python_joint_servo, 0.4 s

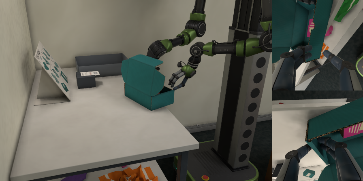R joints -25 2 81 -41 -82 -54, 514 -104 854, 37 10 -92, -7 99 8, 4, tips 0 -12 144, 12 6 144, -12 13 147. L joints -45 -22 104 1 -68 61, 366 43 876, 74 4 -67, -62 -35 -70, 30, tips 0 24 146, 12 -22 146, -12 -23 147. Torso joints 778. Base. Camera 932 1227 1375, -26 -89 -38, -96 28 0
right.servo_j([-0.445, 0.030, 1.415, -0.719, -1.423, -0.940])
right.gripper.move(0.004)
right.move_thumb(0.000, -0.012, 0.144)
right.move_index(0.012, 0.006, 0.144)
right.move_middle(-0.012, 0.013, 0.147)
left.servo_j([-0.779, -0.378, 1.820, 0.022, -1.186, 1.056])
left.gripper.move(0.030)
left.move_thumb(0.000, 0.024, 0.146)
left.move_index(0.012, -0.022, 0.146)
left.move_middle(-0.012, -0.023, 0.147)
torso.move(0.778)
base.move(0.000, 0.000, 0.000)

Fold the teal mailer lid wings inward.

right.servo_j([-0.445, 0.032, 1.407, -0.718, -1.422, -0.934])
right.gripper.move(0.000)
right.move_thumb(0.000, 0.017, 0.128)
right.move_index(0.012, -0.015, 0.132)
right.move_middle(-0.012, -0.013, 0.135)
left.servo_j([-0.752, -0.381, 1.821, 0.034, -1.186, 1.012])
left.move_thumb(0.000, 0.023, 0.146)
left.move_index(0.012, -0.022, 0.147)
